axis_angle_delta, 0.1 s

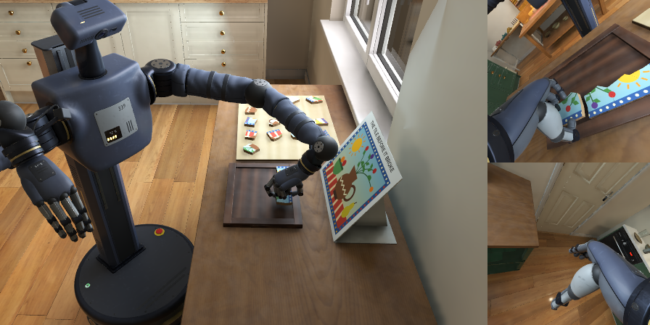R 420 -321 313, 0 0 -100, 100 0 0, 96, tips 15 -12 123, 21 106 124, 4 106 125, -13 107 122, -28 104 102. L 567 256 40, 0 0 -100, 72 69 0, 29, tips 16 -18 107, 16 -78 108, 6 -45 63, -10 -42 56, -22 -42 51. Base. Camera 1071 -532 891, -51 60 -61, 77 64 -1

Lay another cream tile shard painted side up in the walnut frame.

right position: 0.0 0.0 0.0
left position: 0.2 0.1 -0.4; rotation: -0.80 -0.60 0.00 2.8; gripper: 1.3; thumb: 0.0 -0.7 -0.2; index: 0.1 0.8 -0.2; middle: 0.0 0.0 0.0; ring: 0.0 0.0 0.0; little: 0.0 0.0 0.0
base: 0.0 0.0 0.0
